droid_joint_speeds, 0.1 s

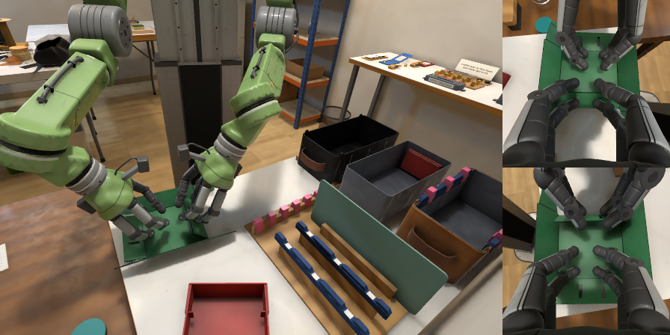R joints 13 -11 38 53 66 -113 13, 420 -151 27, -9 51 -86, 99 16 0, 20, tips 18 -18 147, 18 18 147, -18 18 146, -18 -18 146. L joints -24 -18 44 57 52 -77 47, 421 -78 43, 9 -54 -84, -99 -17 0, 20, tips 18 19 147, 18 -18 147, -18 -18 147, -18 18 147. Torso joints 841. Base. Camera 822 -70 455, -76 23 -60, 25 97 5

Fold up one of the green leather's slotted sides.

[-0.01, -0.04, 0.05, 0.03, 0.02, -0.04, 0.05, 0.84, 0.000, 0.000, 0.000, 0.000, 0.000, 0.000, 0.000, 0.000, 0.000, 0.000, 0.000, 0.000, 0.12, 0.08, -0.18, -0.08, 0.28, 0.18, -0.39, 0.84, 0.000, 0.000, 0.000, 0.000, 0.000, 0.000, 0.000, 0.000, 0.000, 0.000, 0.000, 0.000, 0.000, 0.000, 0.000, 0.00]
